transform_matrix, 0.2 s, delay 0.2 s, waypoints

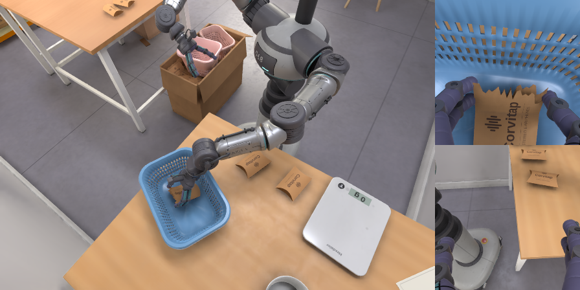R 313 -46 185, -32 74 -59, 90 43 4, 83, tips 0 -50 96, 8 49 97, -8 49 97. L 573 232 46, 64 1 -77, 1 -100 0, 52, tips 0 34 96, 8 -29 97, -8 -30 97. Camera 569 508 699, -24 -47 -85, -86 50 -3
right matrix: -0.286 0.904 -0.319 0.313 0.522 0.426 0.739 -0.046 0.803 0.045 -0.594 0.185; gripper: 0.083; thumb: 0.000 -0.050 0.096; index: 0.008 0.049 0.097; middle: -0.008 0.049 0.097
left matrix: 0.767 0.012 0.642 0.573 0.008 -1.000 0.010 0.232 0.642 -0.003 -0.767 0.046; gripper: 0.052; thumb: 0.000 0.034 0.096; index: 0.008 -0.029 0.097; middle: -0.008 -0.030 0.097

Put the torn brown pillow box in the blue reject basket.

right matrix: -0.286 0.904 -0.319 0.313 0.522 0.426 0.739 -0.045 0.803 0.045 -0.594 0.185
left matrix: 0.765 0.023 0.643 0.580 0.018 -1.000 0.014 0.233 0.643 0.001 -0.766 0.023; gripper: 0.053; thumb: 0.000 0.035 0.096; index: 0.008 -0.030 0.097; middle: -0.008 -0.031 0.097
